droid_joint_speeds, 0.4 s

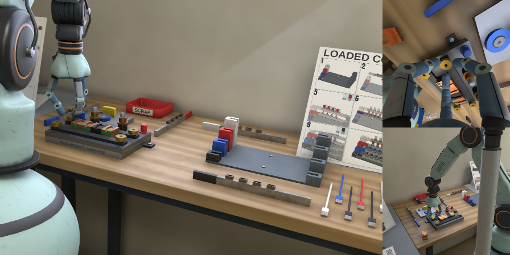R joints -22 23 118 -5 32 86, 384 160 63, 0 0 -100, 50 -86 0, 29, tips 0 -23 146, 19 11 146, -20 11 146. Torso joints 286. Base. Camera -483 -500 381, 89 34 -31, 37 -92 7

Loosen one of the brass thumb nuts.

[0.00, 0.02, 0.00, 0.00, -0.01, 2.20, 0.79, 0.000, 0.000, 0.000, 0.000, 0.000, 0.000, 0.000, 0.000, 0.000, 0.000, 0.000, 0.000, 0.000]
